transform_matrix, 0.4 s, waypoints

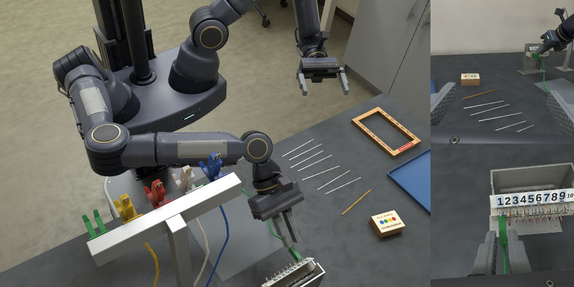R 708 37 136, 72 -1 -69, -1 -100 0, 13. L 395 401 176, 88 -48 -7, -48 -88 1, 110. Base. Camera 986 -323 936, -57 34 -75, 51 86 0
right matrix: 0.689 -0.006 0.725 0.708 -0.002 -1.000 -0.007 0.037 0.725 0.004 -0.689 0.136; gripper: 0.013
left matrix: 0.067 -0.477 0.876 0.395 -0.025 -0.879 -0.476 0.401 0.997 0.010 -0.071 0.176; gripper: 0.110
base: 0.000 0.000 0.000

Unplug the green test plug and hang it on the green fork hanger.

right matrix: 0.689 -0.006 0.725 0.733 -0.002 -1.000 -0.007 0.036 0.725 0.003 -0.689 0.113
left matrix: 0.066 -0.477 0.876 0.395 -0.026 -0.879 -0.476 0.401 0.997 0.008 -0.070 0.176
